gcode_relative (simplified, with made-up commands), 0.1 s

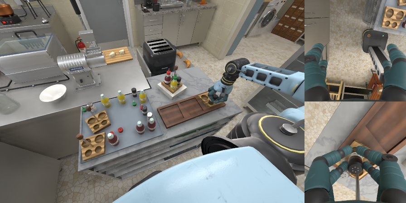R 296 -570 98, 0 0 -100, 84 54 0, 5, tips 19 -12 129, 19 8 127, -19 22 131, -19 -21 131. L 357 359 357, 0 0 -100, 0 -100 0, 112, tips 19 66 131, 19 -66 131, -19 -66 131, -19 66 131. Base. Head -30 52. Camera 117 -38 613, 53 -31 -79, -50 -87 0

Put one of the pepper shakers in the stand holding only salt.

T1 G91 G1 X0.1 Y-0.1 Z-2.5 A0.0 B0.0 C0.0 S4.2
